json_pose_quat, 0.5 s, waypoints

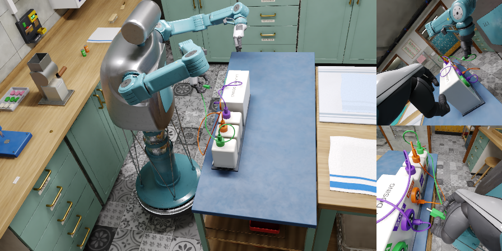R 347 -4 1026, 58 11 -80, -38 -83 -40, 3, tips 18 34 105, 19 59 107, 6 45 63. L 497 189 1098, 1 -40 -91, -1 91 -40, 14, tips 17 -27 107, 17 -68 107, 6 -44 74. Base. Camera 602 -1394 2158, -20 69 -69, 98 13 -15
{"right": {"position": [0.347, -0.004, 1.026], "rotation": [0.139, -0.916, 0.252, -0.280], "gripper": 0.003, "thumb": [0.018, 0.034, 0.105], "index": [0.019, 0.059, 0.107], "middle": [0.006, 0.045, 0.063]}, "left": {"position": [0.497, 0.189, 1.098], "rotation": [0.003, -0.004, 0.978, -0.207], "gripper": 0.014, "thumb": [0.017, -0.027, 0.107], "index": [0.017, -0.068, 0.107], "middle": [0.006, -0.044, 0.074]}, "base": [0.000, 0.000, 0.000]}

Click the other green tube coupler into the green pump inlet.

{"right": {"position": [0.363, 0.070, 0.938], "rotation": [0.234, -0.934, 0.146, -0.229], "gripper": 0.000, "thumb": [0.021, 0.054, 0.092], "index": [0.023, 0.039, 0.094]}, "left": {"position": [0.496, 0.192, 1.096], "rotation": [-0.001, 0.000, 0.978, -0.207]}}
